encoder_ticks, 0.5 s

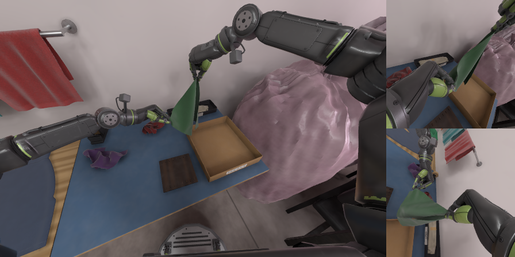R joints 116 30 -102 76 126 -49 -45, 591 -43 1201, 34 10 -93, 17 97 16, 0, tips 16 41 126, 16 52 126, 7 45 63, -10 43 56, -22 41 51. L joints 78 55 -87 103 100 -22 47, 526 84 1040, -11 -83 -55, -99 13 0, 0, tips 14 -41 124, 18 -51 126, 6 -45 63, -10 -43 56, -22 -42 51. Torso joints 454. Base. Head -3 46. Camera 105 -3 1424, 69 -4 -72, -5 -100 0
3364,2388,890,2915,3485,1492,1540,0,16,41,126,16,52,126,7,45,63,-10,43,56,-22,41,51,2931,2679,1052,3221,3187,1803,2585,0,14,-41,124,18,-51,126,6,-45,63,-10,-43,56,-22,-42,51,454,0,0,2048,2015,2572

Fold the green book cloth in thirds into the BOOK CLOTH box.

3379,2447,846,2951,3435,1545,1675,0,18,67,116,21,28,115,7,45,63,-10,43,56,-21,41,51,3086,2620,989,3290,2812,1627,2981,0,17,-62,116,20,-30,116,6,-45,63,-10,-43,56,-21,-42,51,454,0,0,2048,2014,2572
